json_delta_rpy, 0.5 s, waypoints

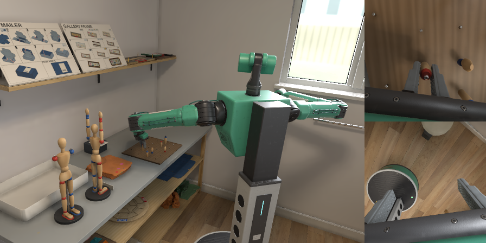R 420 -457 279, 0 0 -100, 0 -100 0, 110. L 673 458 47, 14 -22 -97, -84 -54 0, 18. Base. Camera -1159 783 927, 89 -30 -34, -30 -95 6

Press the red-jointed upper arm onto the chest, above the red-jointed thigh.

{"right": {"position": {"x": -0.1, "y": 0.1, "z": 0.1}}, "left": {"position": {"x": -12.8, "y": 3.7, "z": 30.6}, "rotation": {"roll": 0.9, "pitch": 0.6, "yaw": 0.5}, "grip": 0.00}}
